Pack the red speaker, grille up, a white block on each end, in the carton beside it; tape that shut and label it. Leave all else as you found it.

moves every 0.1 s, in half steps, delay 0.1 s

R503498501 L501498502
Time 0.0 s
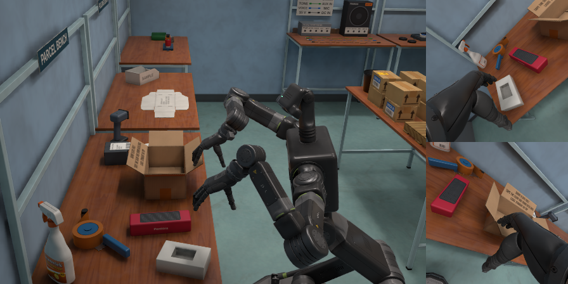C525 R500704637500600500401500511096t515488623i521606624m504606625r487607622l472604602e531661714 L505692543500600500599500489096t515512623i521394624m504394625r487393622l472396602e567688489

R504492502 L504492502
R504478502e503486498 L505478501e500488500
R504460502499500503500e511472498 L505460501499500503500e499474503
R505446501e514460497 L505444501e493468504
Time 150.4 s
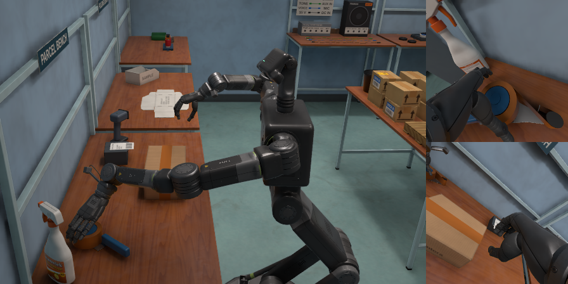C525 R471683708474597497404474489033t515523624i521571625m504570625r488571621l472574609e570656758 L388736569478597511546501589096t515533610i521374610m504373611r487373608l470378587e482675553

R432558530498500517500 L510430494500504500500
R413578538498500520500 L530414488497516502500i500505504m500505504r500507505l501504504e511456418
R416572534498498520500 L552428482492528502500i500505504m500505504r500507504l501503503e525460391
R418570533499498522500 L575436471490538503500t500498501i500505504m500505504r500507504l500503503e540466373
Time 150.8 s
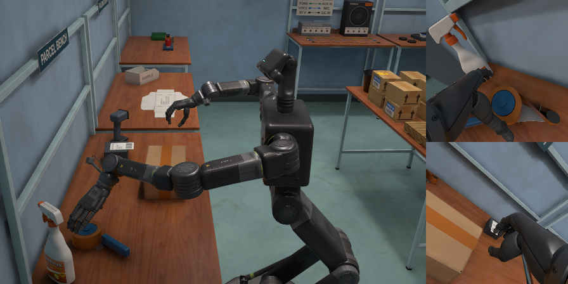C525 R458693714465594495407465490033t515523624i521571625m504570625r488571621l472574609e567659758 L392724568478597510551503586096t515528614i521380615m504379616r487380614l472383592e482670545

R418570533499498522500 L591438466489544504500t500498501i500505503m500505503r500506504l500504504e558468368
R415574537499500522500 L603438462487550505500t500497502i500506504m500505504r500505503l500505504e571470370
R412578539497500523500 L608438463486554503500t500496502i500505503m500505503r500505503l500505504e583468376
R407582542497500523500 L610436462486558503500t500496503i500505503m500505503r500505503l500505504e595468384
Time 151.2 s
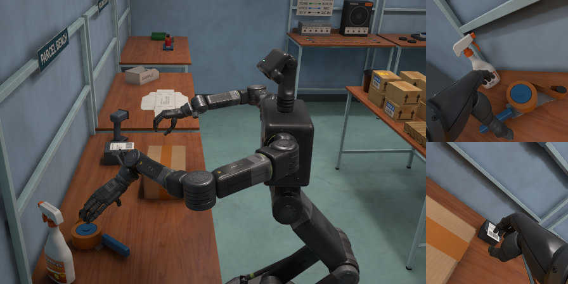C525 R441707721453588494413452489033t515523624i521571625m504570625r488571621l472574609e559669756 L409712561477597509574512566096t515525616i521386620m504385621r487387618l472389598e492664520

R406582540498498524500 L610436462484558504500t500495503i500506503m500506503r500505503l500507505e605468394
R404582541500498523500 L612436461484558504500i500505503m500505503r500505502l500507504
R406578540500500523500 L612436461484556504500t500496502i500505502m500505502r500506501
R426562531499500519500 L611436460486556503500t500495503i500505502m500505501r500505500l500501501
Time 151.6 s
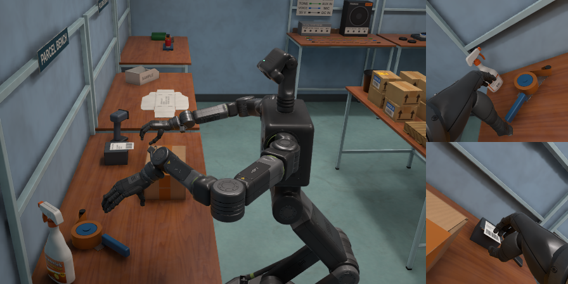C525 R422723730440580491421439489033t515523624i521571625m504570625r488571621l472574609e547683750 L430699554476597507592520532096t515519619i521392623m504392624r487394622l472398603e512658498

R459532517 L612436461486558503500t500495503m500505501r500504500l500499500
L610432462487558505500t500495503m500504501r500504500
L613432460485558506500t500494502i500505500m500506500r500505500l500501501
R503498501 L590446469487546505500t500494502i500507501r500505500l500503502
